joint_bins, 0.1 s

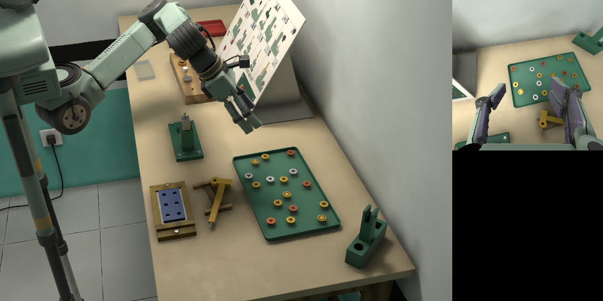R joints -23 113 63 114 92 95 -74, 632 -300 182, 53 -20 -82, -36 -93 0, 80. Torso joints 575. Base. Camera 158 -1330 939, 29 74 -61, 92 -39 -2

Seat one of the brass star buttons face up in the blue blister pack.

129 128 129 127 128 128 128 170 128 134 116 123
